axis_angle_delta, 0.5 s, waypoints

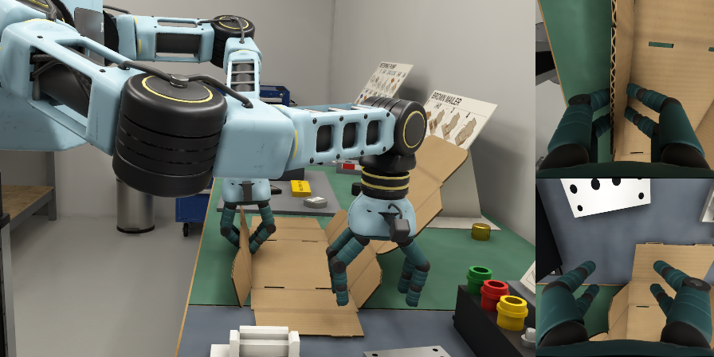R 526 -234 51, 0 3 -100, -100 1 0, 75, tips 19 -46 131, 19 45 131, -19 45 131, -19 -46 131. L 373 31 18, 8 0 -100, 100 2 8, 0, tips 19 8 127, 19 -5 127, -19 -7 128, -19 5 127. Base. Camera 313 -927 357, 9 97 -22, 100 -8 4

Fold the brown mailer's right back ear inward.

right position: -1.7 4.3 -0.9; rotation: 0.26 0.08 -0.96 1.8; gripper: 7.6; thumb: 0.0 0.0 0.0; index: 0.0 0.1 0.0; middle: 0.0 0.0 0.0; ring: 0.0 0.0 0.0
left position: -0.2 -0.1 -0.6; rotation: -0.15 0.92 -0.37 0.6; thumb: 0.0 -2.0 -1.2; index: 0.0 2.9 -2.2; middle: 0.0 3.1 -2.4; ring: 0.0 -3.0 -2.3
base: 0.0 0.0 0.0
